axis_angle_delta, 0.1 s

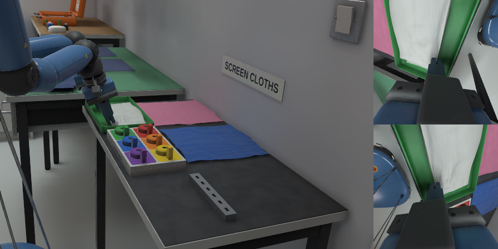R 411 108 28, 33 0 -94, 94 -1 33, 2. L 413 284 27, 34 0 -94, -94 1 -34, 2. Base. Camera 111 -1105 472, 40 85 -34, 91 -40 7

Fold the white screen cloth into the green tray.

right position: -0.6 0.0 0.1; rotation: 0.00 1.00 0.00 3.7; gripper: 0.0
left position: -0.7 0.1 0.1; rotation: 0.00 1.00 0.00 4.0; gripper: 0.5
base: 0.0 0.0 0.0
